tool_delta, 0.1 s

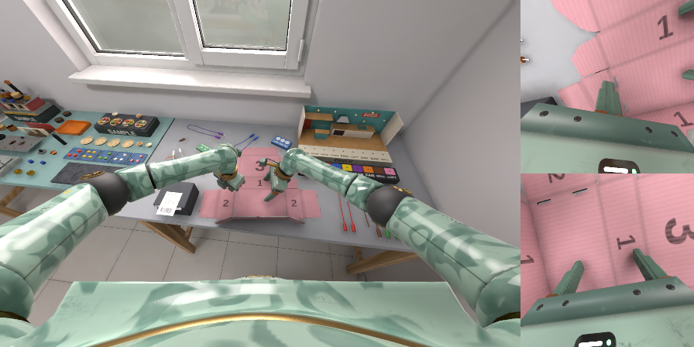R 28 634 376, -43 90 -1, -1 0 100, 90. L -116 606 362, -4 100 8, 82 8 -57, 0. Base. Head 0 54. Camera 652, 0 81 58, 100 0 0

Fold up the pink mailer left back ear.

R495498509501499500501 L500479507499498482500 B500500500 E501500
